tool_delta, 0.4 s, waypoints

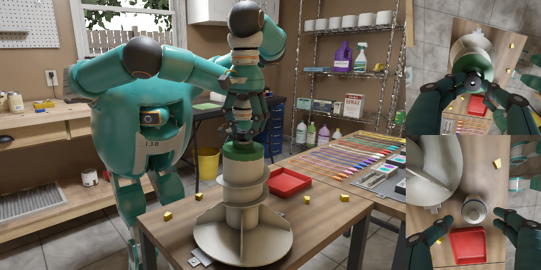R 109 335 782, 0 100 1, -56 -1 83, 72, tips 0 -45 145, 12 44 146, -12 44 146. L 88 172 593, 0 100 1, -72 -1 69, 23, tips 0 21 145, 12 -20 147, -12 -19 146. Base. Camera 459, -1 29 96, 100 3 0

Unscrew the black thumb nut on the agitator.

R500500500500500500501t500500500i500501500m500500500 L504499500500500389486t500491497i500508497m500505499 B500500500
